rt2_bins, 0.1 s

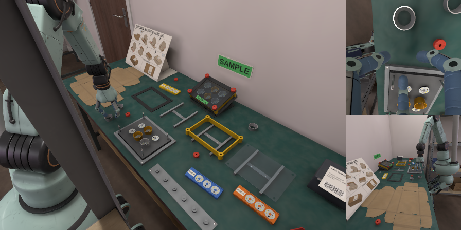R 271 277 84, 1 -1 -100, 92 -39 1, 49, tips 0 -33 146, 28 16 146, -29 16 146. Base. Camera 26 -494 694, 48 59 -65, 75 -66 -4

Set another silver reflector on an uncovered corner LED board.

0 126 145 125 128 128 132 166 128 128 128 128 128 128 128 128 128 128 128 128
